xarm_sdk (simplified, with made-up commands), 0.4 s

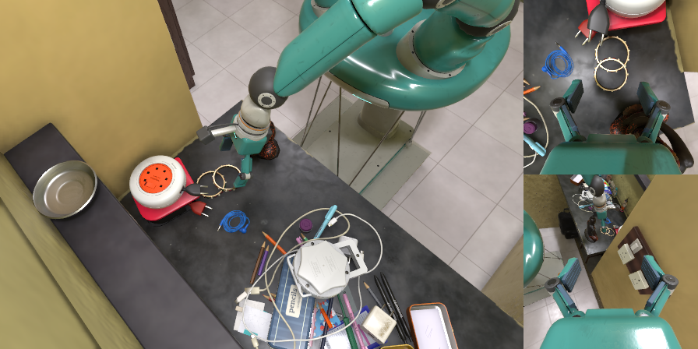R 353 -340 397, 53 68 -51, 84 -39 37, 96. L 601 -9 57, 39 -18 -91, -42 -91 0, 87. Camera 795 331 748, -29 -36 -89, -70 71 -6
right.set_servo_cartesian([352.9, -340.2, 397.1, 143.7, -51.0, 95.1])
right.set_gripper_position(850)
left.set_servo_cartesian([600.8, -9.4, 57.4, -179.9, -25.1, -24.7])
left.set_gripper_position(771)

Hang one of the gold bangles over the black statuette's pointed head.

right.set_servo_cartesian([352.6, -340.0, 397.3, 143.7, -51.0, 95.2])
left.set_servo_cartesian([613.5, -15.8, 25.8, -179.9, -25.1, -24.7])
